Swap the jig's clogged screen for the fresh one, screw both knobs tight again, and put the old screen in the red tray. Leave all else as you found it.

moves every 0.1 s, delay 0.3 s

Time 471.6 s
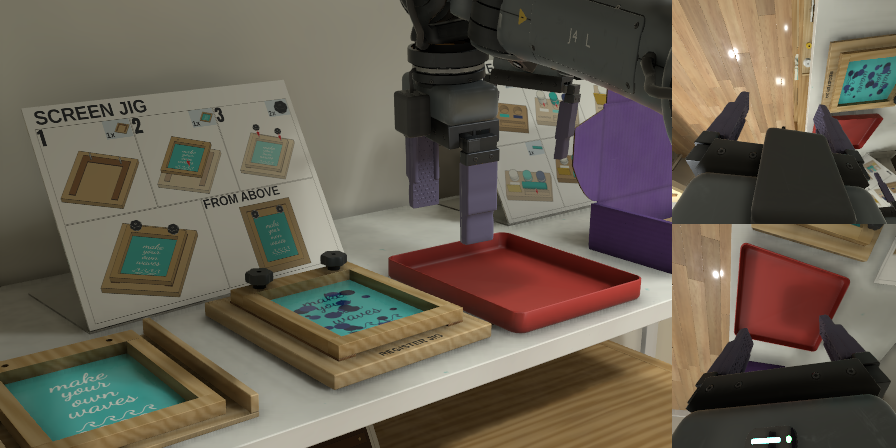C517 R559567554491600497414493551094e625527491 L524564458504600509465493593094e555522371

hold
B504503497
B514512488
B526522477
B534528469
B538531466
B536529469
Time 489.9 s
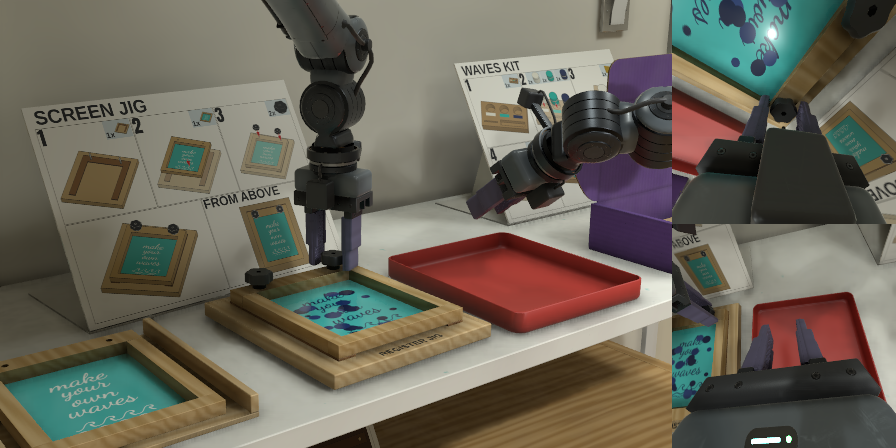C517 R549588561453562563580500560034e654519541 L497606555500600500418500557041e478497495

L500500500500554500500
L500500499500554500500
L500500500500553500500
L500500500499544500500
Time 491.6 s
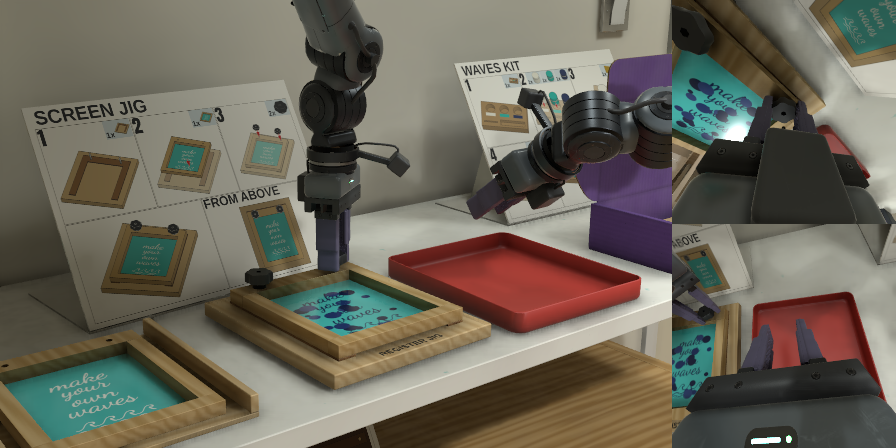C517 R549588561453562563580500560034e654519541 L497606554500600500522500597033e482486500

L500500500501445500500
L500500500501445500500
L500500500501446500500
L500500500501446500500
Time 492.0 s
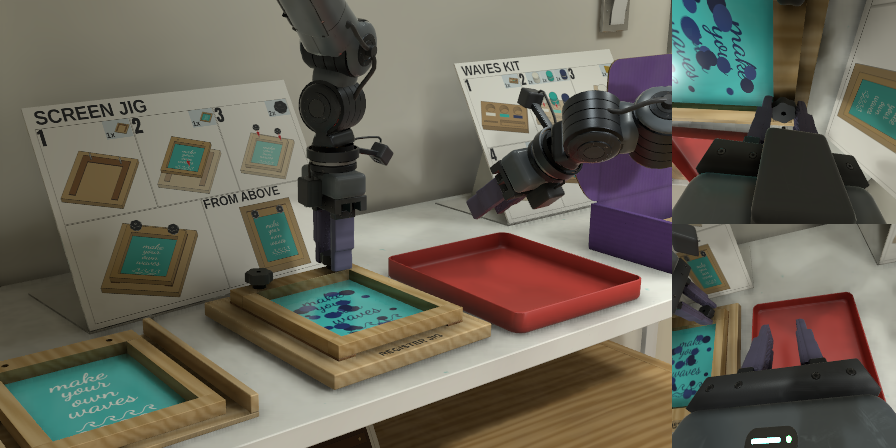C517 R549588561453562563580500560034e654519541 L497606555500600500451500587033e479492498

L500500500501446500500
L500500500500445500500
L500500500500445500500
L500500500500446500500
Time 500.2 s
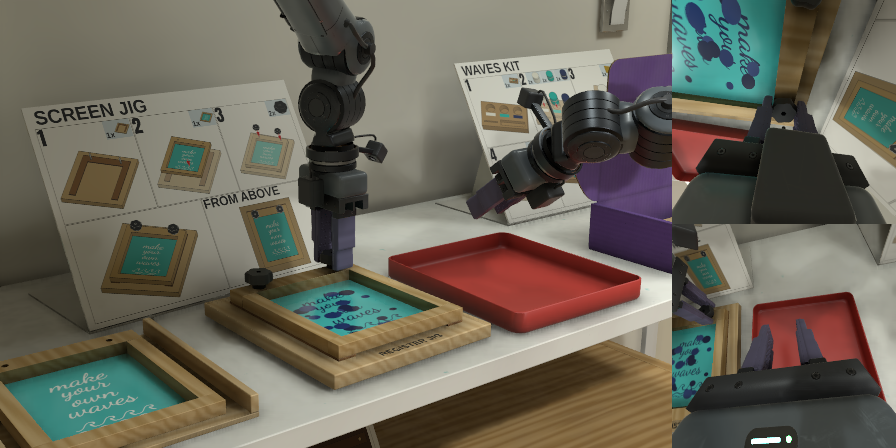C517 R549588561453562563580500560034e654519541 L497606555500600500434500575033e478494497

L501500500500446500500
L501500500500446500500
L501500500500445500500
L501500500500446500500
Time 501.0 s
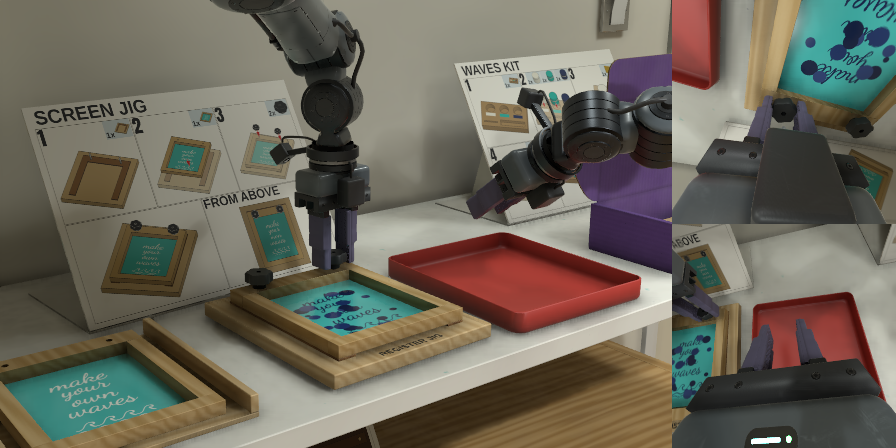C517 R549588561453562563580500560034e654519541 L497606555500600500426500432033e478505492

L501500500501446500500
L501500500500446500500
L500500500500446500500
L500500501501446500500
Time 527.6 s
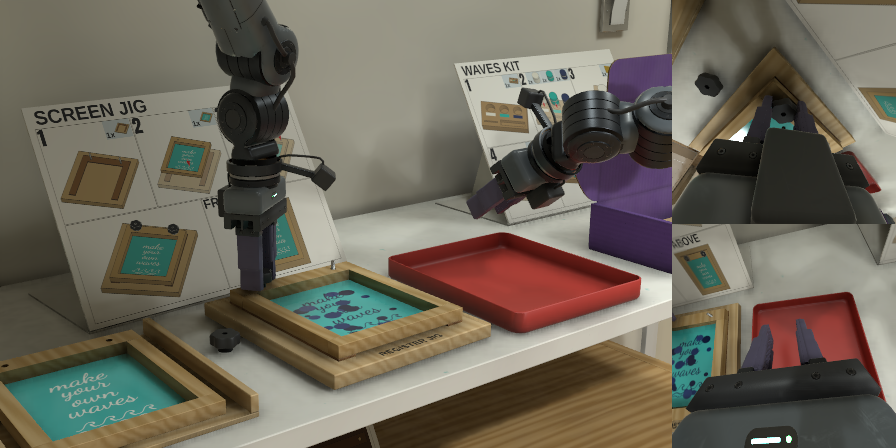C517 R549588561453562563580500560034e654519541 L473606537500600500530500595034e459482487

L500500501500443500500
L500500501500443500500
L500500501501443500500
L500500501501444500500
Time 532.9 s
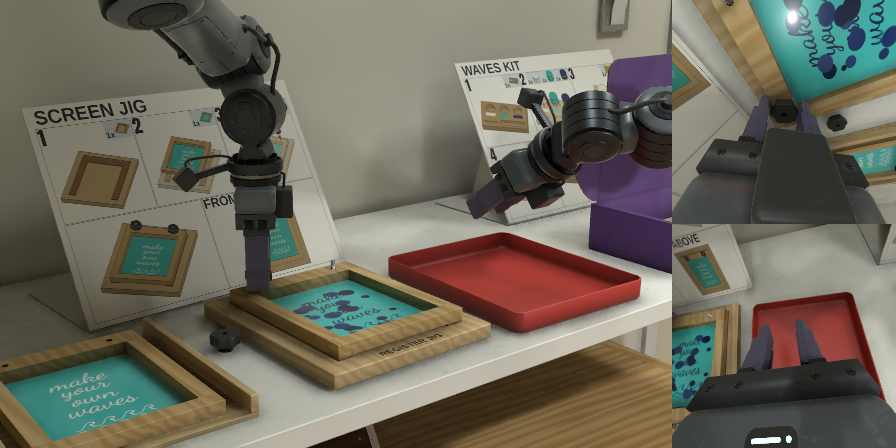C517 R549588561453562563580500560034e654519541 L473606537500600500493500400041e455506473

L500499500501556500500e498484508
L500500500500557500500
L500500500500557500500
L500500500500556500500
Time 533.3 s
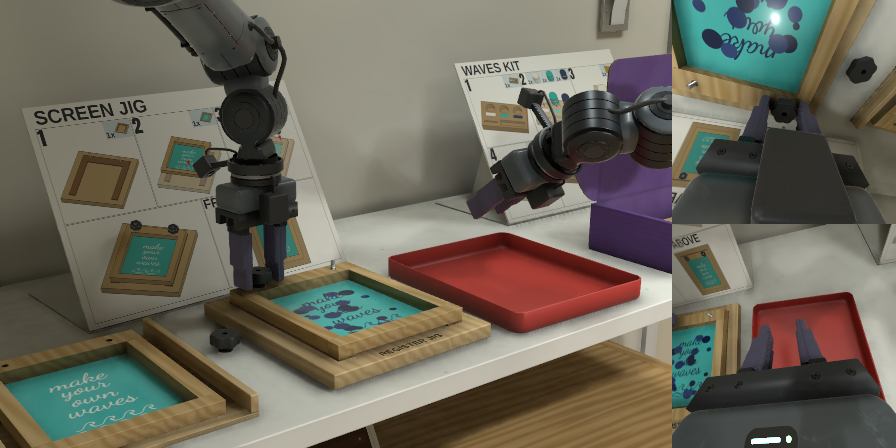C517 R549588561453562563580500560034e654519541 L473606537500600500419500442041e454501475

L499500500500556500500
L500500501500557500500
L500500500500556500500
L500500500500556500500
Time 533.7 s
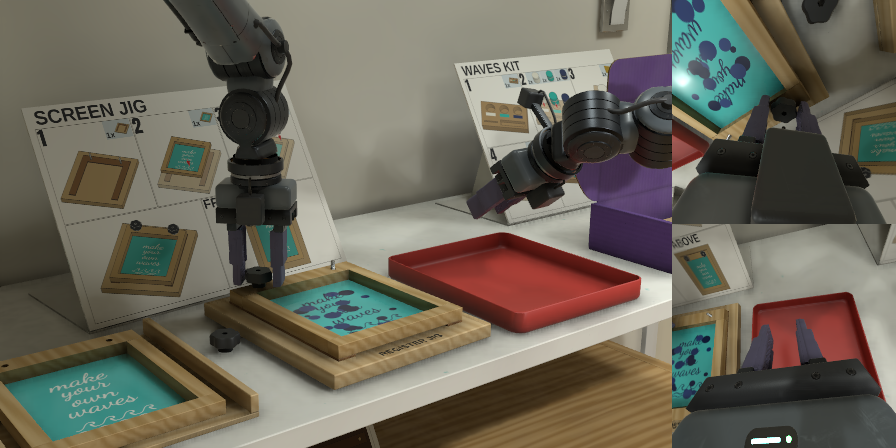C517 R549588561453562563580500560034e654519541 L473606537500600500403500525041e454494479

L500500500500557500500
L500499500500557500500
L500499500500554500500
L500500500500545500500
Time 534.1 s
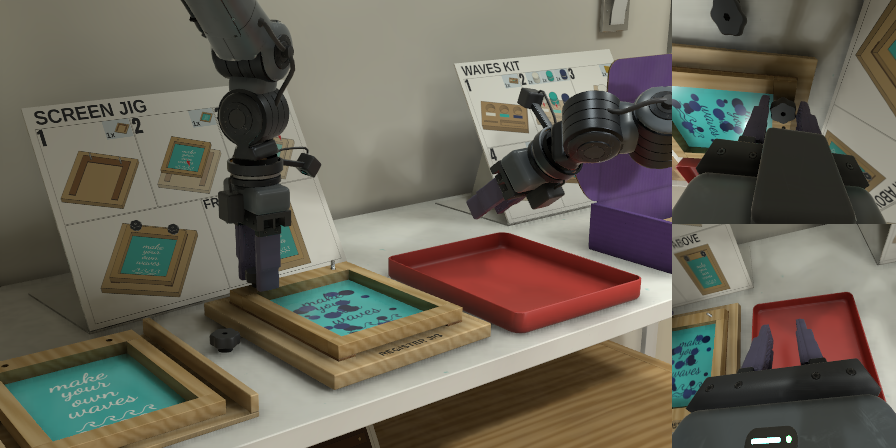C517 R549588561453562563580500560034e654519541 L473606537500600500458500591041e456488483

L500500500500534500460e509485510
L500500500500518500500
L500499500500505500500
hold
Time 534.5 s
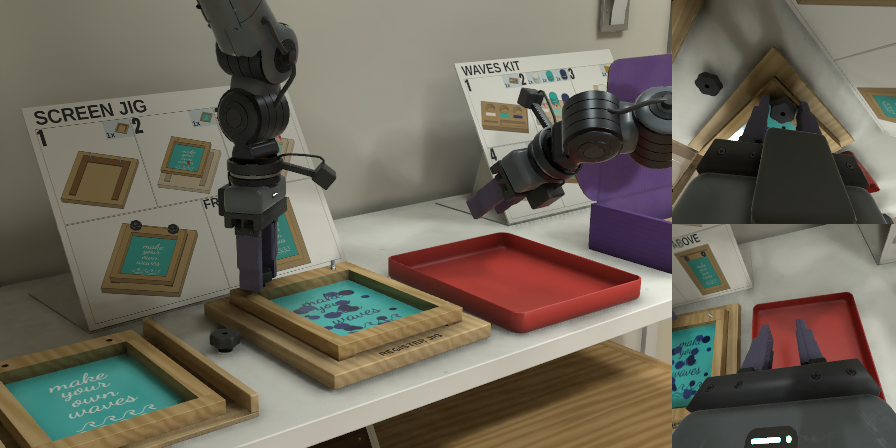C517 R549588561453562563580500560034e654519541 L473606537500600500536500593041e459482487

L499500500
hold
hold
hold
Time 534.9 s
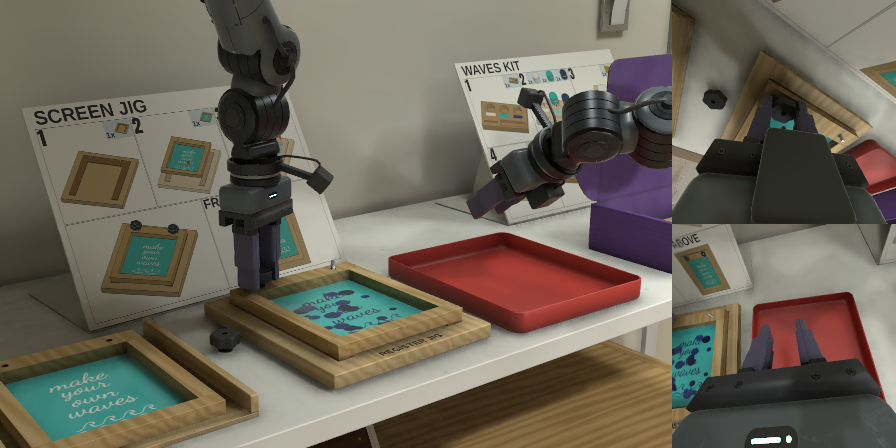C517 R549588561453562563580500560034e654519541 L473606536500600500551500586034e460479489

L500500501500487500500
L500500501500472500500
L500500501500458500500
L500500501500448499500
L500500501500444499500
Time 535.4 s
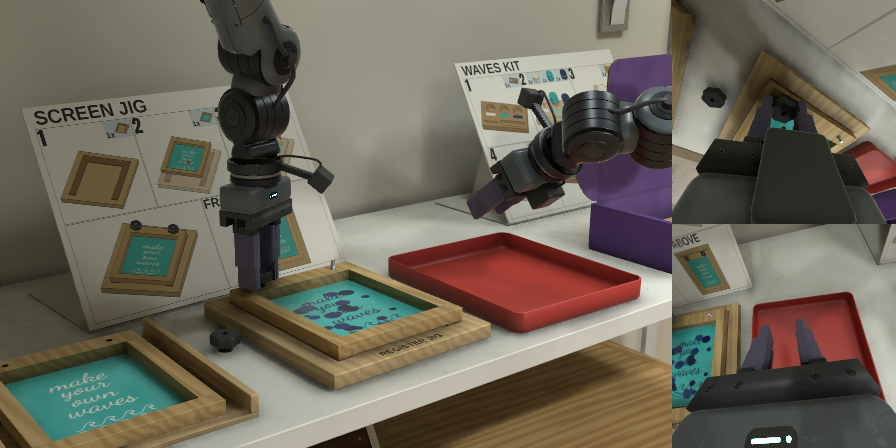C517 R549588561453562563580500560034e654519541 L473606536500600500544500590033e460480488

L500500501500443500500
L500500501500443500500
L500500501500444499500
L500500501500444500500
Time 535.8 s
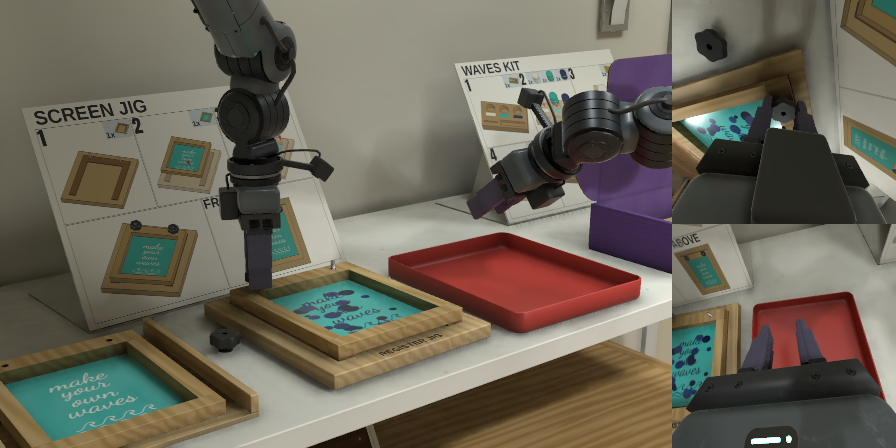C517 R549588561453562563580500560034e654519541 L473606536500600500471500596033e456485484

L500500501500443500500
L500500501500443499500
L500500501500444500500
L500500501500444500500
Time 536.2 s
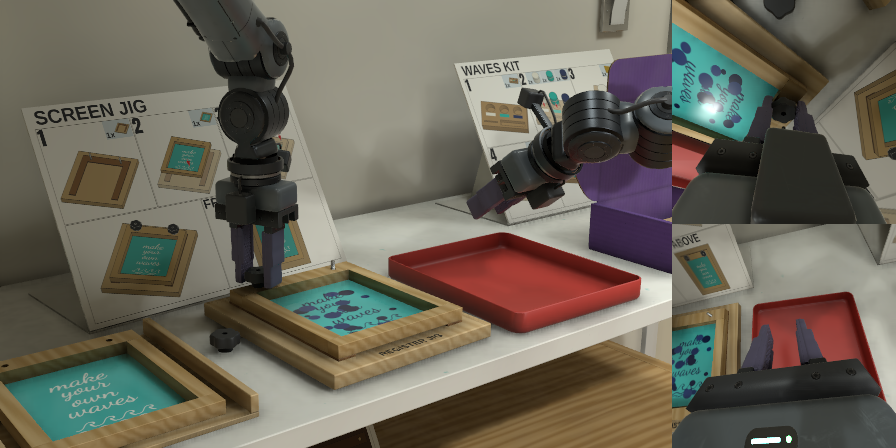C517 R549588561453562563580500560034e654519541 L473606537500600500408500539033e455492480

L500500501501443500500
L500500501500443500500e501510494
L500500501500443500500
L500500501501444500500
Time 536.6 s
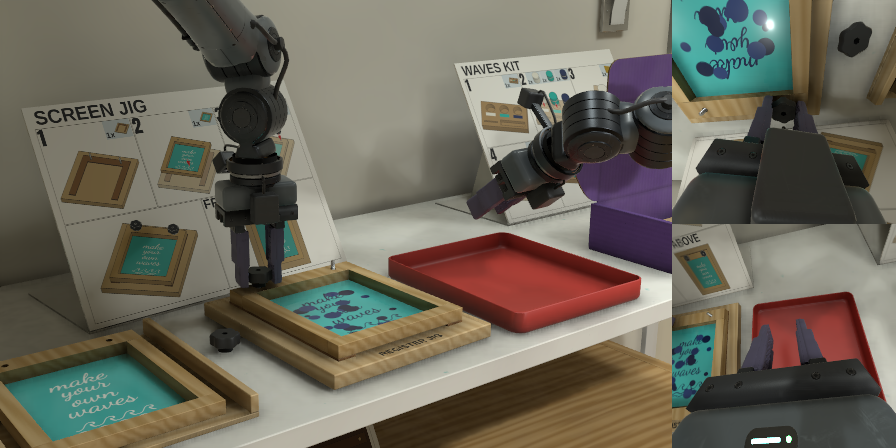C517 R549588561453562563580500560034e654519541 L473606537500600500407500464033e454499476

L500500501500444500500
L500500501500443500500
L500500501500443500500
L500500501500444500500
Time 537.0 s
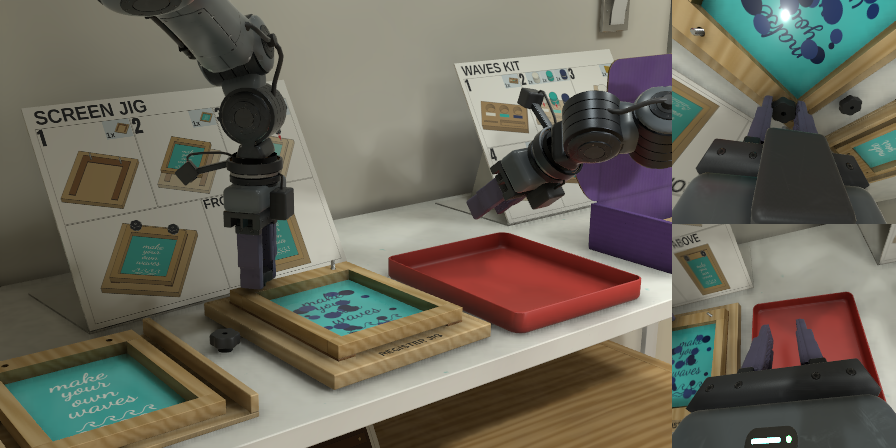C517 R549588561453562563580500560034e654519541 L473606537500600500479500402033e454504473

L500500501500444500500
L500500501500444500500
L500500501500443500500e503509496
L500500501500443500500
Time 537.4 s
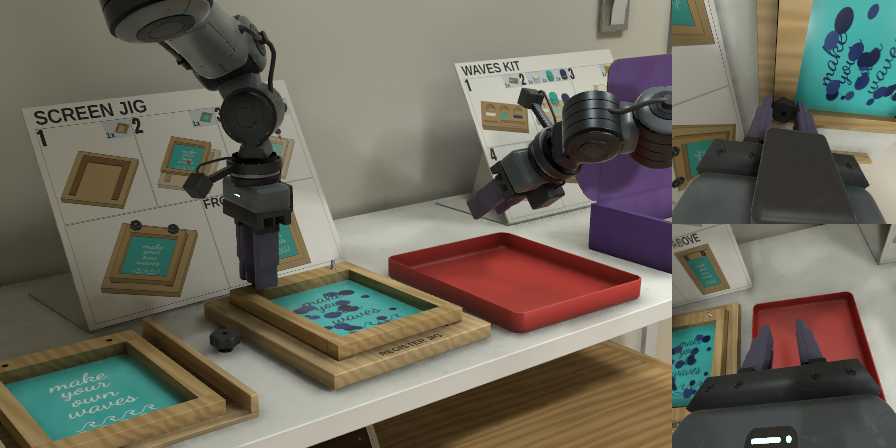C517 R549588561453562563580500560034e654519541 L473606536500600500562500422033e456510471

L500500501500444500500
L500500501500444500500
L500500501500443500500
L500500501500443500500
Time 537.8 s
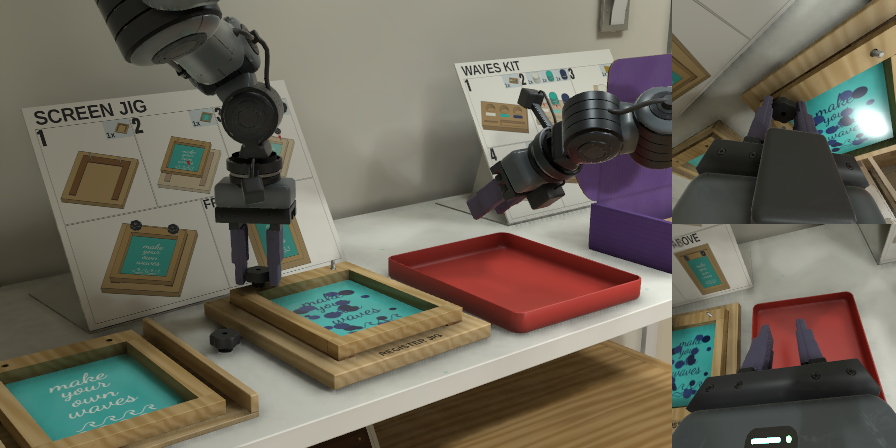C517 R549588561453562563580500560034e654519541 L473606536500600500600500498033e458515469

L500500501500445500500
L500500501500455500500
L500500501500466500510
L500500500500481500508
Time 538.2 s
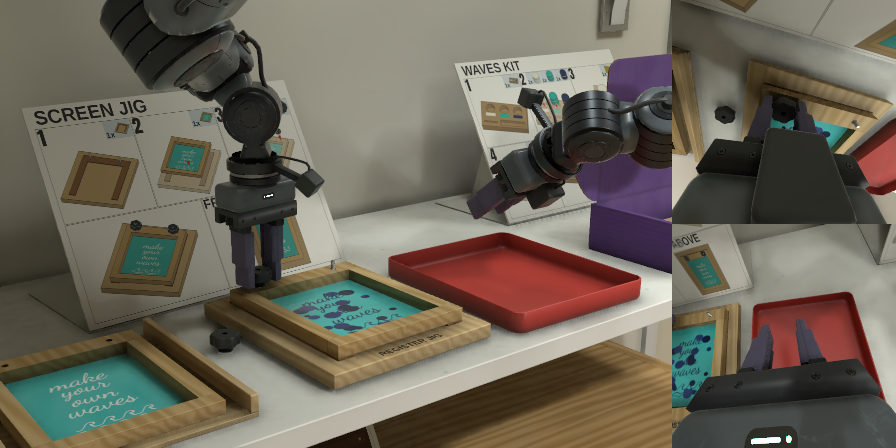C517 R549588561453562563580500560034e654519541 L473605537500600500566500576033e460520467

hold
hold
hold
hold
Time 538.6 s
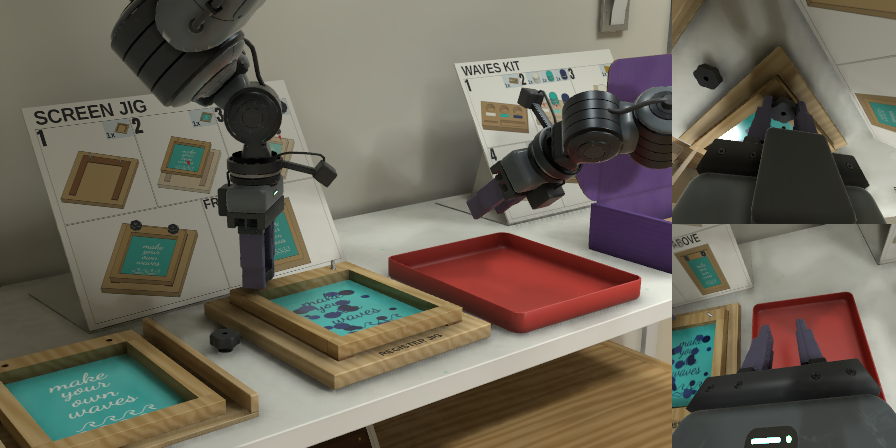C517 R549588561453562563580500560034e654519541 L473605537500600500519500598033e462523466

L500500500500502500500
L500500500500513500500e497494502
L500500500500527500500
L499500501500541500500
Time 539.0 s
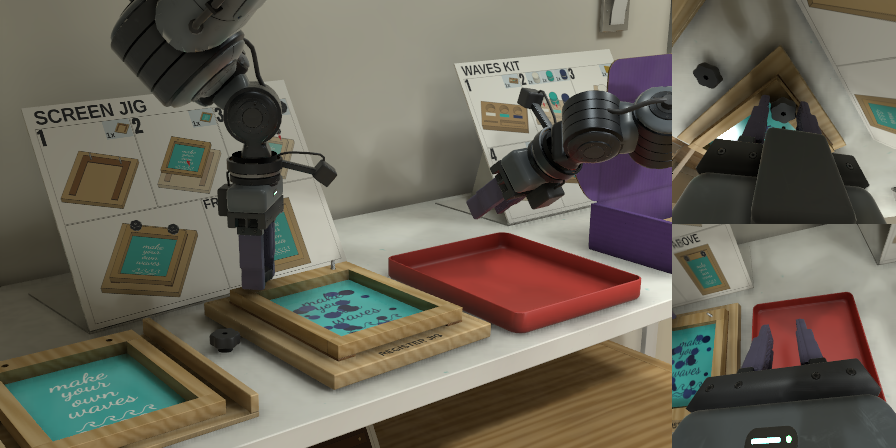C517 R549588561453562563580500560034e654519541 L473605537500600500519500598041e462523466

L500501500500551500500
L500500500500555500500
L500499499500556500500
L500499500500557500500
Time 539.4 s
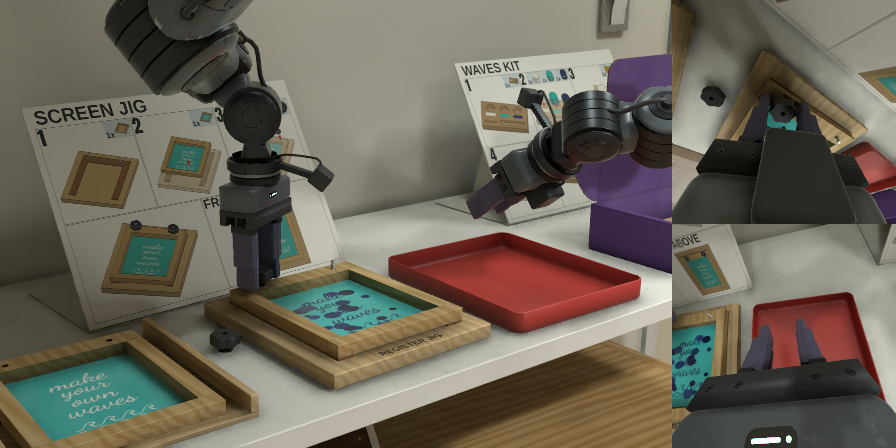C517 R549588561453562563580500560034e653519541 L473606537500600500555500583041e461520467

L500500500500557500500
L500500500500556500500
L500500500500556500500
L500500500500556500500e494486506
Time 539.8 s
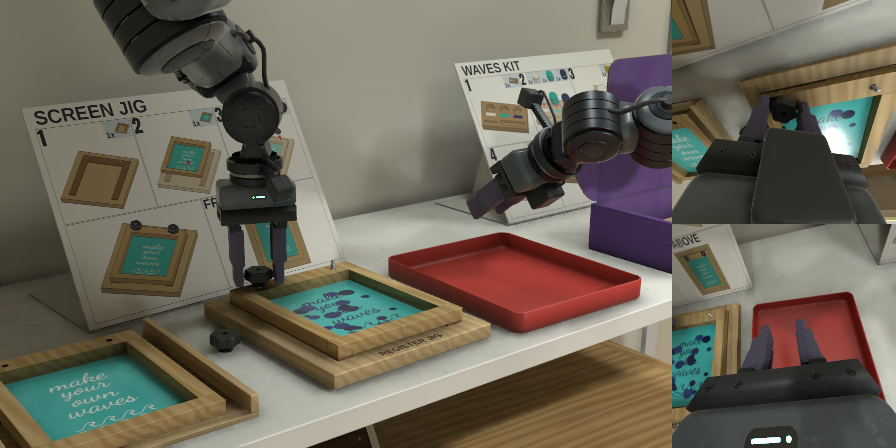C517 R549588561453562563580500560034e653519541 L473606537500600500599500512041e458516468

L500500500500556500500
L500499500500556500500
L500499500500556500500
L500500500501556500500
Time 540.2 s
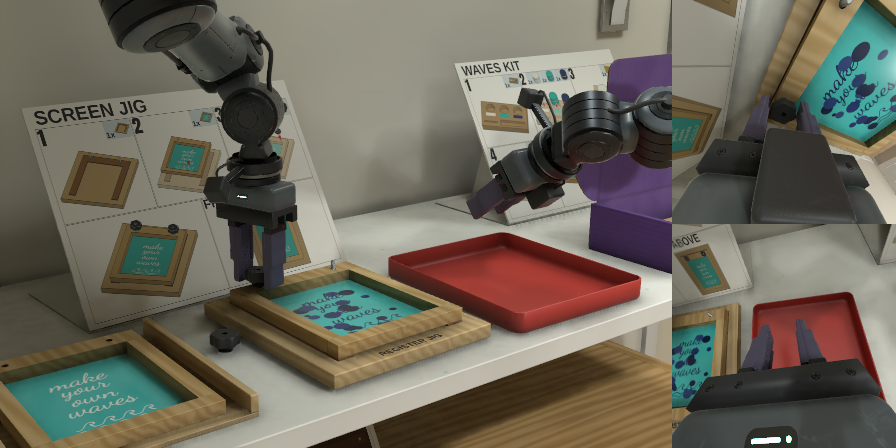C517 R549588561453562563580500560034e654519541 L473606537500600500573500431041e456511470

L500500500501556500500
L500500500500556500500
L500500501500556500500
L500500500500557500500e499484508
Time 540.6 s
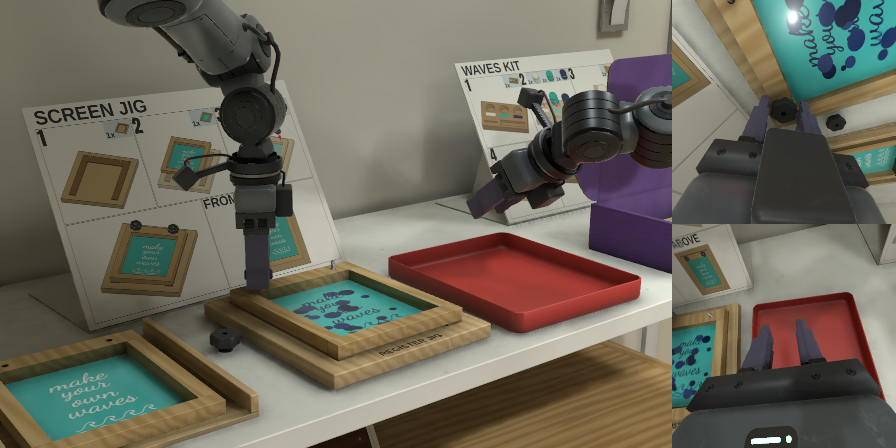C517 R549588561453562563580500560034e654519541 L473606537500600500494500400041e454506473

L500500500500556500500
L500500501500556500500
L501500500500556500500
L500499500500556500500
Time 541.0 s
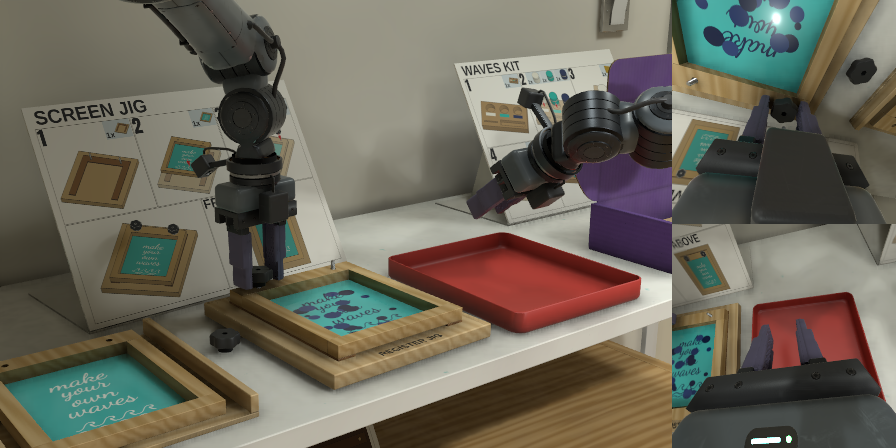C517 R549588561453562563580500560034e654519541 L473606537500600500420500440041e454500476

L500499500500556500500
L500500500501556500500
L500500500500556500500
L500500500500557500500
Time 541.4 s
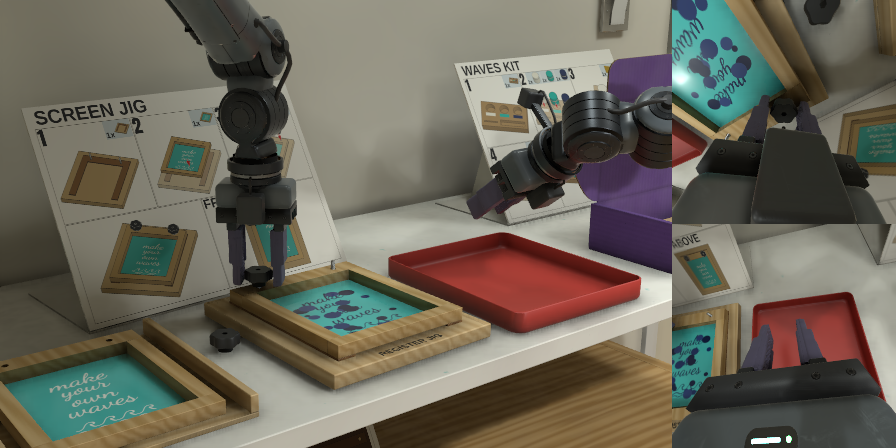C517 R549588561453562563580500560034e654519541 L473606537500600500403500523041e454494479

L501500501500556500500
L500500499500556500500e507482511
L500500500500554500500
L499499500500545500500
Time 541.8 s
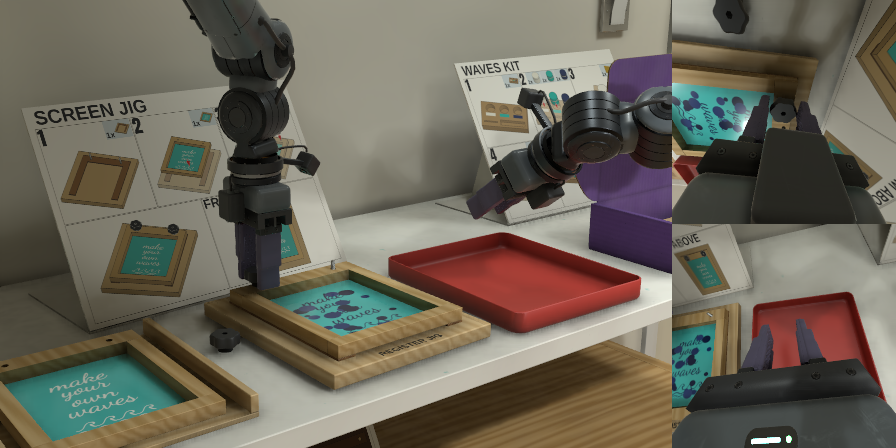C517 R549588561453562563580500560034e654519541 L473606537500600500456500590041e456487483

L500500500500534500460
L500500500500518500500
hold
hold
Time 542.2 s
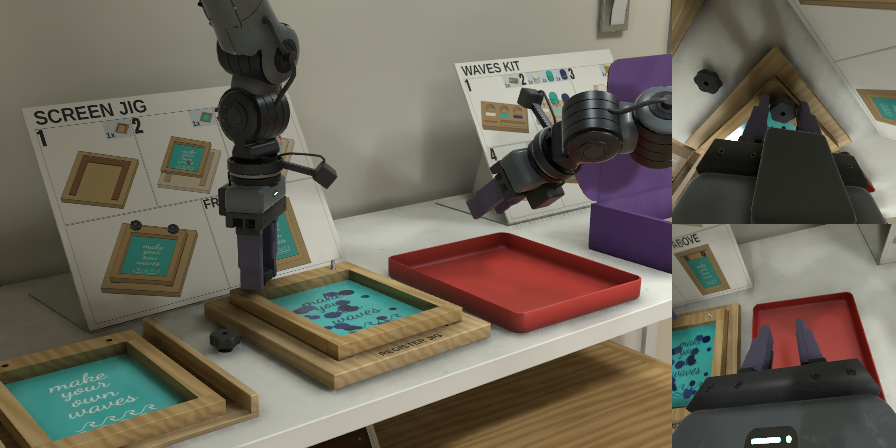C517 R549588561453562563580500560034e654519541 L473606537500600500533500594041e459480488

hold
L500500500500500500500
hold
hold
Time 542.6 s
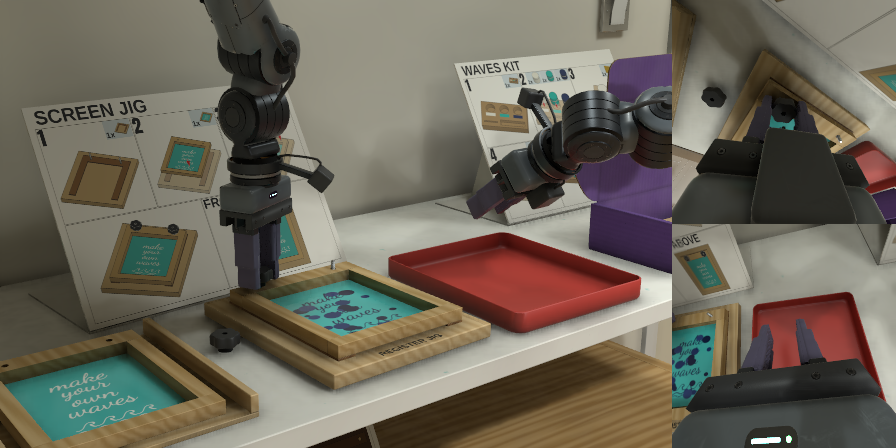C517 R549588561453562563580500560034e654519541 L473606537500600500548500588034e460479488

L500500501500486500500
L500500501500471500500
L500500501500459500500
L500500500500449500500
L500500500500445500500
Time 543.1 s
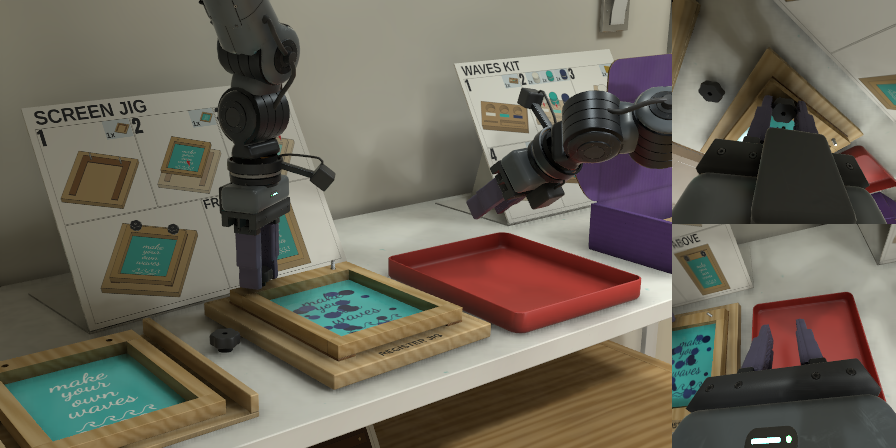C517 R549588561453562563580500560034e654519541 L473606537500600500534500594034e459480488

L500500500500444499500
L500500500500443499500
L500500500500443500500
L500500500500444500500
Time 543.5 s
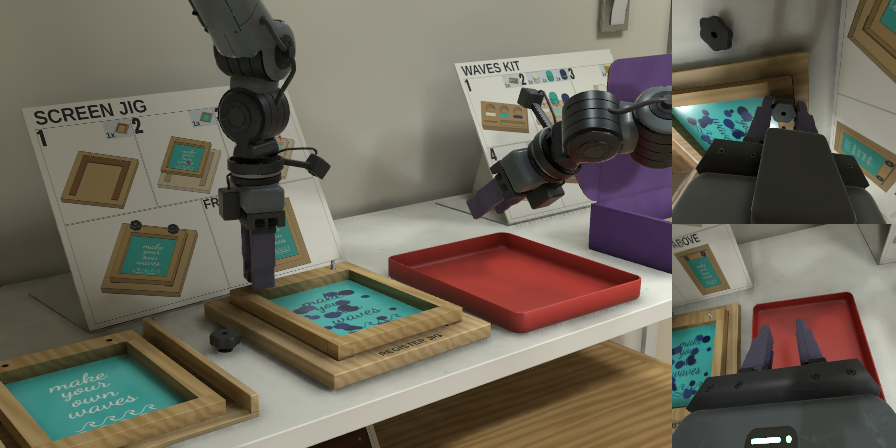C517 R549588561453562563580500560034e654519541 L473606537500600500468500595034e456486484

L500500500500444499500
L500500500500444499500
L500500500500444500500
L501500500500444500500
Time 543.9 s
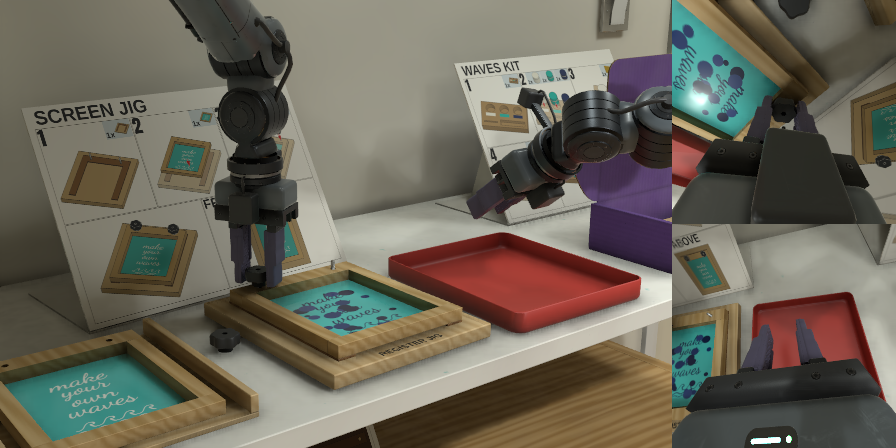C517 R549588561453562563580500560034e654519541 L473605537500600500403500526034e454493479

L501500501500444499500
L501500501500444499500e501510495
L501500501500443500500
L501500501500443500500
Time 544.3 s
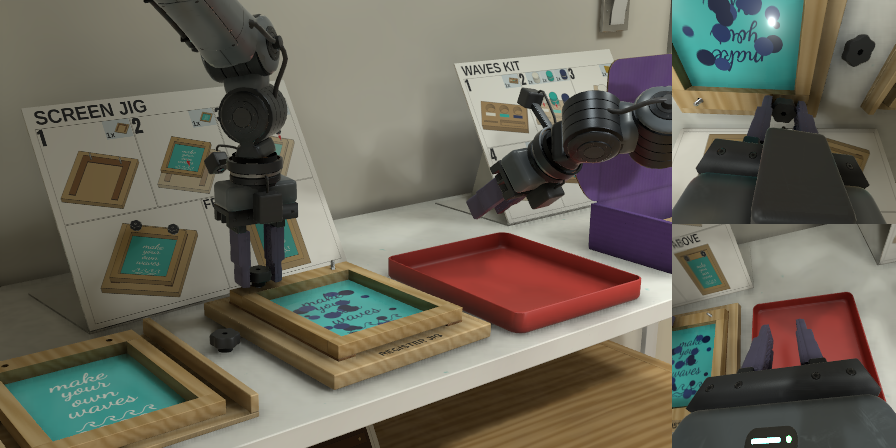C517 R549588561453562563580500560034e654519541 L473605537500600500412500452034e454499476

L501500501500444500500
L501500501500444500500
L501500501500444500500
L501500501500444500500
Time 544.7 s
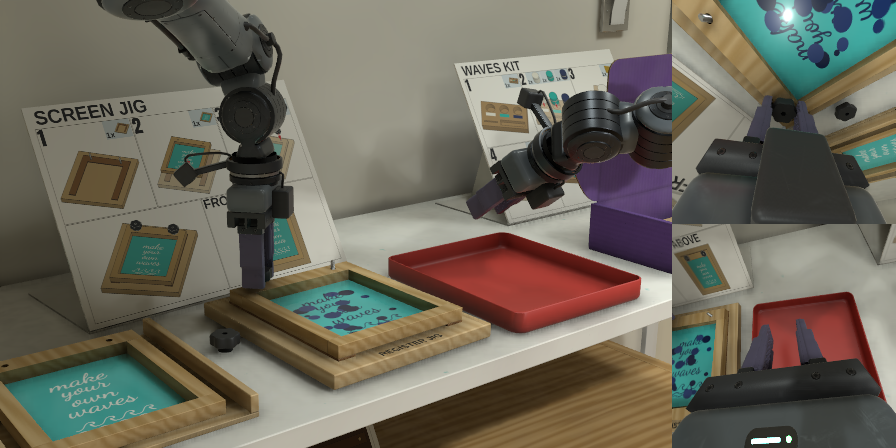C517 R549588561453562563580500560034e654519541 L473605536500600500492500400034e455505473

L501500501501444500500
L501500501501444500500
L501500501500443500500e503508497
L501500501500443500500
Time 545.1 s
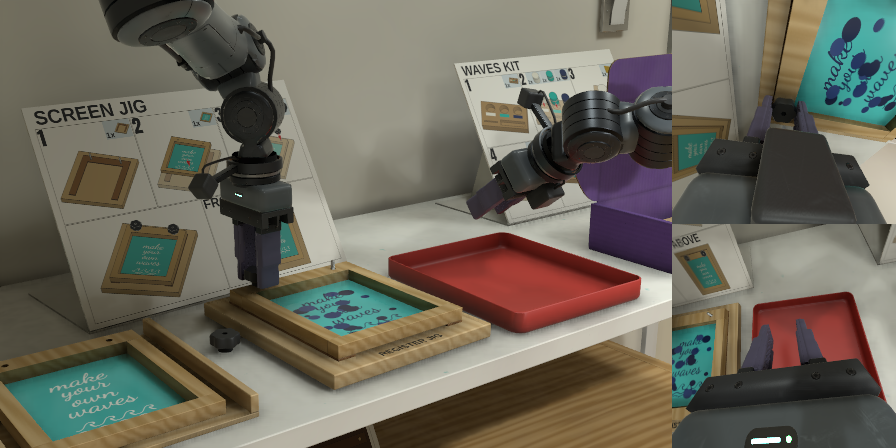C517 R549588561453562563580500560034e654519541 L473605536500600500571500429034e456510471

L500500501500444500500
L500500501500444500500
L500500501500443500500
L500500501501444500500
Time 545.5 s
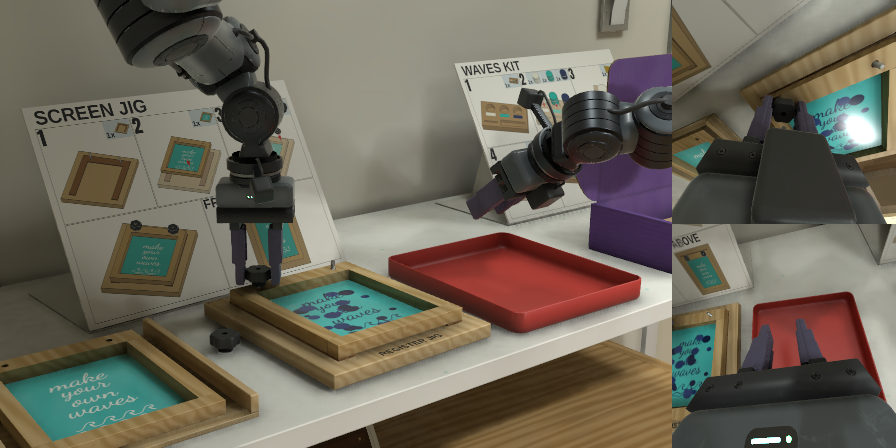C517 R549588561453562563580500560034e654519541 L473605536500600500600500498034e458515469

L500500501501446500500
L500499501500455500500
L500498500500466500500
L500496500500481500500
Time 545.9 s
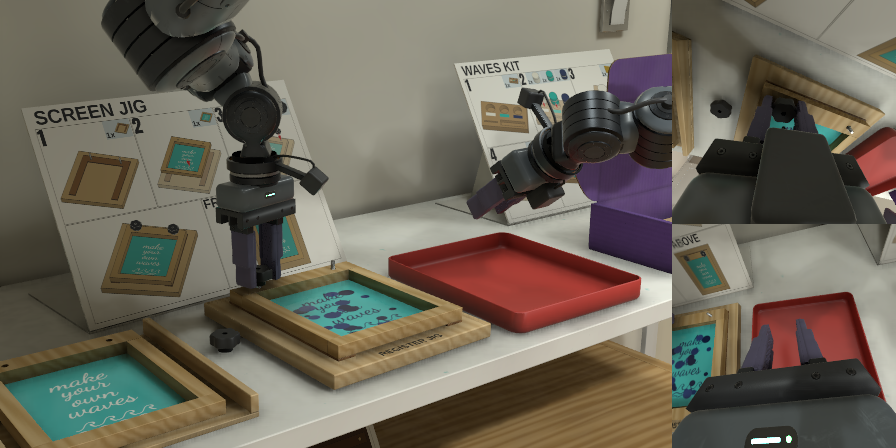C517 R549588561453562563580500560034e654519541 L473605537500600500557500582034e460520467

L500495500
L500495501
L500496500
hold
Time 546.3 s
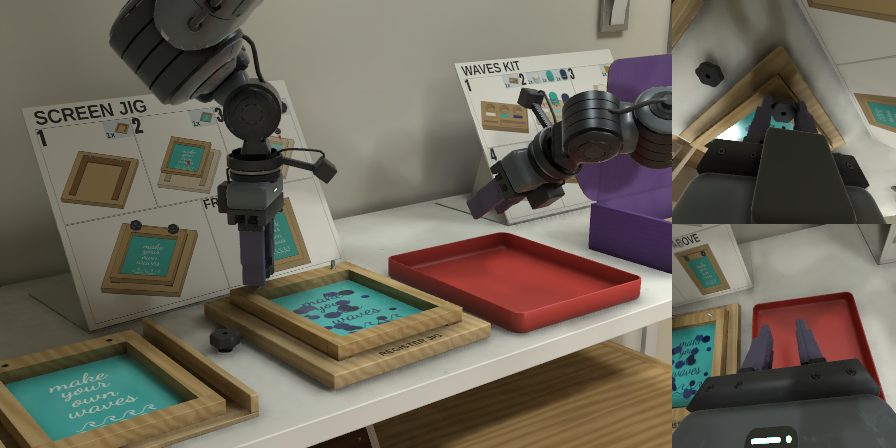C517 R549588561453562563580500560034e654519541 L473604537500600500518500598034e462522466

hold
hold
L500497500500510500500
L500494500500521500500e494491502
L499494500500528500500e488482504
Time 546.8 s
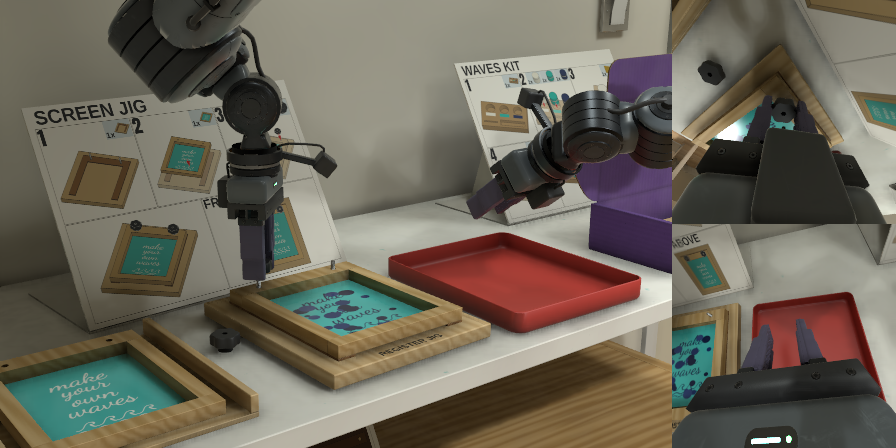C517 R549588561453562563580500560034e654519541 L473603537500600500518500598034e462522466

L500495501500533500500e484474507
L500495501500536500500e485471510
L500495500500536500500e487471510
L499496499500536500500e491478507
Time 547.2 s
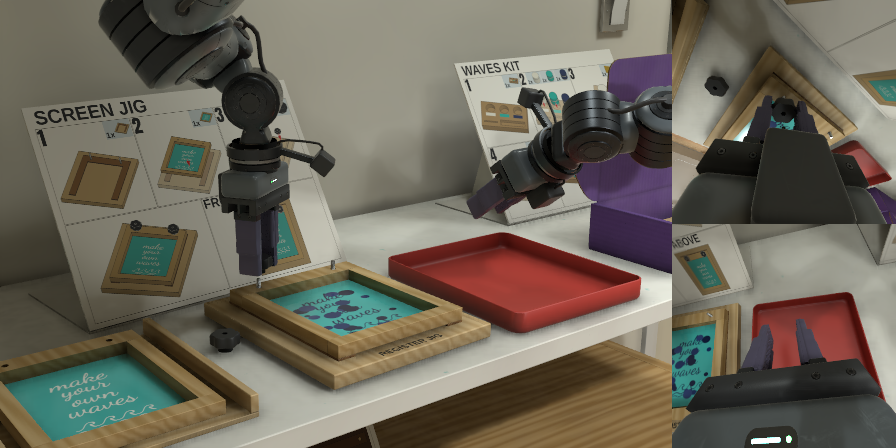C517 R549588561453562563580500560034e654519541 L473601537500600500545500589034e459518467

L498496498500537500500e494487503
L495497496500538500500e493490499
L490499492500539500500
L482501486500541500500
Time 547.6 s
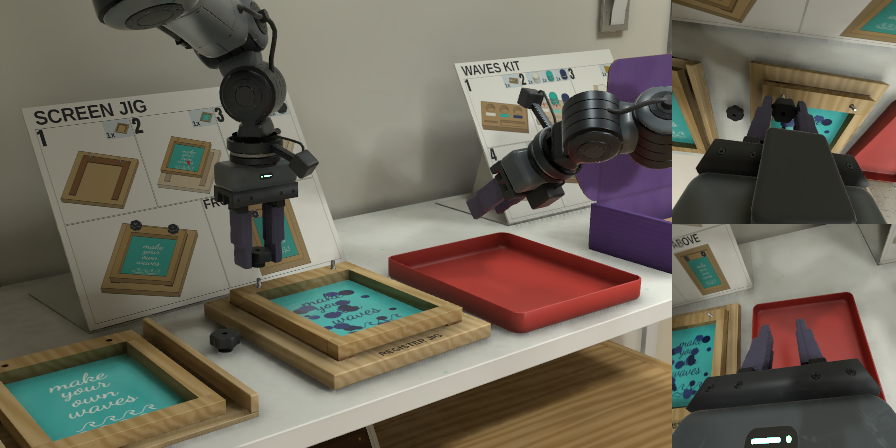C517 R549588561453562563580500560034e654519541 L473599537500600500582500557034e453506471

L478502483500544500500
L475503481500545500500
L476503481500544500500
L478507484500540500500
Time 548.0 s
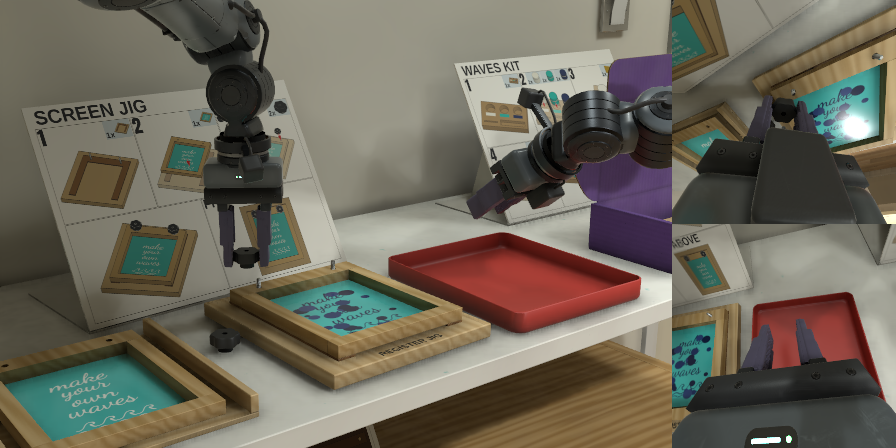C517 R549588561453562563580500560034e654519541 L468598533500600500600500493034e449502468

L482514487500533500500
L489523492500520500500
L496528496500509501500
L500526499500503501500
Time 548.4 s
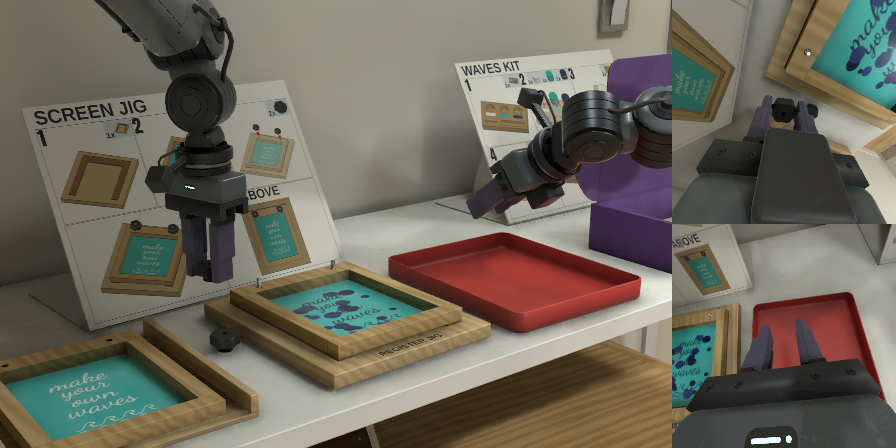C517 R549588561453562563580500560034e654519541 L459600526500600500578500438034e443498461

L500520500
L500514500
L500510500500500500516
L500506500
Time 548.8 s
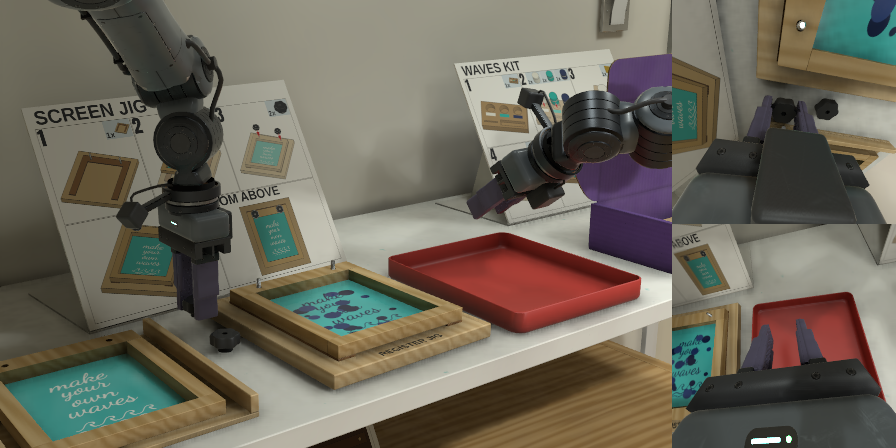C517 R549588561453562563580500560034e654519541 L455610523500600500559500419034e445502462

hold
hold
hold
hold
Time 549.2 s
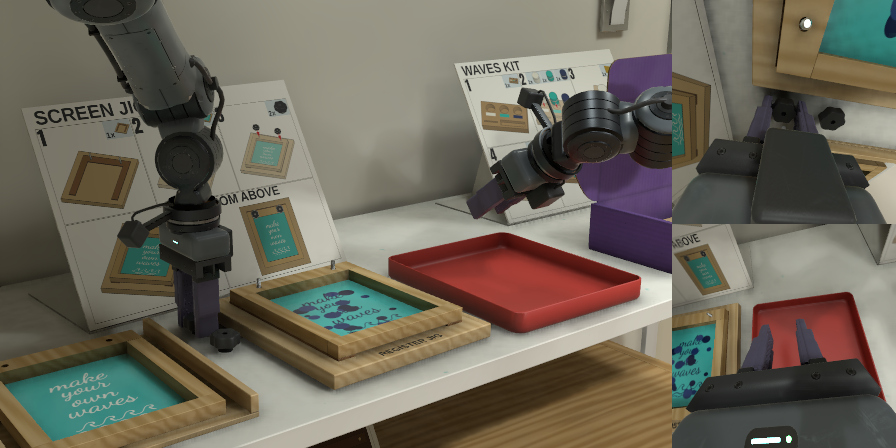C517 R549588561453562563580500560034e654519541 L455616523500600500559500419034e447504463

hold
hold
L500487500
L500474500
L498465500500502500500
